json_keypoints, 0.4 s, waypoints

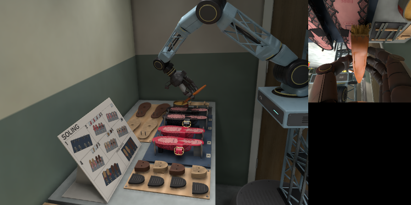R 524 -246 159, -65 2 -76, -12 -99 7, 37, tips 0 -31 175, 30 29 178, 0 29 178, -30 29 178. Camera 593 1146 604, 12 -94 -33, -99 -10 -6
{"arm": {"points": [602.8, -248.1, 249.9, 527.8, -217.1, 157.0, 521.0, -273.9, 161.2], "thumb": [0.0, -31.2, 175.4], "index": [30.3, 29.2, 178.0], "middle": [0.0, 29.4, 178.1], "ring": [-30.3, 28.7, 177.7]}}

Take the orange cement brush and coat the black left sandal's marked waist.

{"arm": {"points": [574.2, -216.7, 224.3, 498.3, -193.2, 131.9, 493.3, -235.0, 135.0], "thumb": [0.0, -8.2, 167.4], "index": [30.3, 15.3, 174.2], "middle": [0.0, 14.4, 174.1], "ring": [-30.3, 15.8, 174.1]}}
